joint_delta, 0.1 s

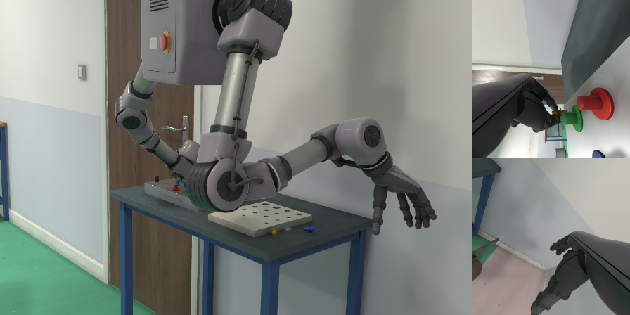R joints -25 12 134 0 -72 0, 335 -329 158, 1 -19 -98, 100 8 -1, 96, tips 15 -12 123, 26 105 124, 5 106 125, -16 106 122, -40 102 103. L joints -20 39 65 -41 -53 70, 242 746 65, -36 69 -63, -76 -61 -23, 0, tips 16 -35 125, 21 -56 126, 5 -44 66, -12 -42 59, -27 -39 53. Torso joints 614. Base. Camera -479 -1144 500, 45 87 -18, 89 -46 3

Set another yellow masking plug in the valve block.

L506494490491505504501t502492498i500507497m500500500r500500499l500500500 B500500500
